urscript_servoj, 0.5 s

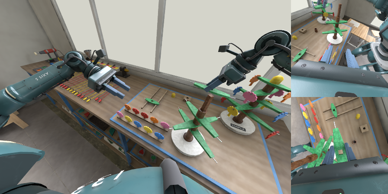R joints 87 48 -67 92 -82 85 -20, 532 -187 279, 20 40 -89, 90 -44 1, 33. L joints 60 66 -48 109 -46 72 -58, 403 168 291, -7 -87 -48, -100 9 0, 42. Torso joints 387. Base. Camera 113 18 525, 75 16 -64, 21 -98 0
servoj([1.5240, 0.8416, -1.1768, 1.6012, -1.4352, 1.4875, -0.3422]) # right
rq_move(178) # right
servoj([1.0478, 1.1539, -0.8320, 1.8962, -0.7982, 1.2632, -1.0166]) # left
rq_move(157) # left
set_torso([0.387])
set_base([0.000, 0.000, 0.0000])

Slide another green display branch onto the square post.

servoj([1.5810, 0.7746, -1.1233, 1.5474, -1.2737, 1.6730, -0.6399]) # right
rq_move(252) # right
servoj([1.0589, 1.1602, -0.8498, 1.8963, -0.7919, 1.2565, -1.0248]) # left
set_torso([0.388])
set_base([0.000, 0.000, -0.0002])
